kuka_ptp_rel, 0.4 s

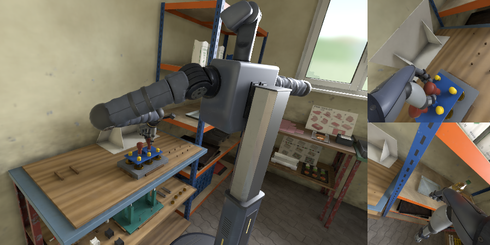R joints 99 107 -91 129 -100 62 -158, 391 -431 381, 0 0 -100, 100 5 0, 96, tips 15 -12 123, 21 106 124, 4 106 125, -13 107 122, -28 104 102. L joints 38 59 -75 129 16 -67 73, 412 191 154, -1 -1 -100, -99 10 1, 31, tips 15 -24 124, 23 -70 125, 6 -70 125, -10 -40 66, -21 -39 60. Torso joints 867. Base. Camera -451 681 632, 72 -61 -33, -61 -79 12

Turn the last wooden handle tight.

L: PTP_REL {A1 2.31, A2 3.64, A3 -1.63, A4 -1.35, A5 5.48, A6 11.53, A7 -12.09}
L: GRIP(13.5)
L: SET_thumb({thumb_x -0.2, thumb_y -7.6, thumb_z -1.7})
L: SET_index({index_x -0.2, index_y 4.7, index_z -1.2})
L: SET_middle({middle_x 0.1, middle_y 3.9, middle_z -0.9})
L: SET_ring({ring_x 0.1, ring_y 0.1, ring_z -5.2})
L: SET_little({little_x 1.0, little_y 0.4, little_z -2.7})
